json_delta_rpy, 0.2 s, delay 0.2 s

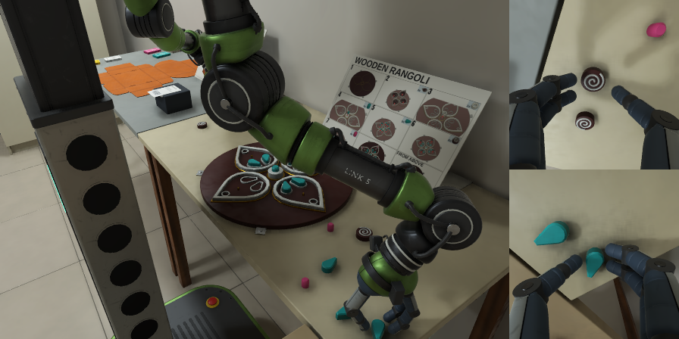R 203 -486 20, 0 0 -100, 86 -50 0, 28, tips 0 -23 145, 12 22 146, -12 22 147. L 423 464 46, 0 0 -100, 36 -93 0, 42, tips 0 30 145, 12 -29 147, -12 -29 147. Base. Camera -180 -726 598, 45 72 -53, 83 -56 -5

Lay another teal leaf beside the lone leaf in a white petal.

{"right": {"grip": 0.16, "thumb": {"thumb_x": 0.0, "thumb_y": 4.1, "thumb_z": 0.0}, "index": {"index_x": 0.0, "index_y": -5.1, "index_z": 0.0}, "middle": {"middle_x": 0.0, "middle_y": -4.8, "middle_z": 0.8}}}
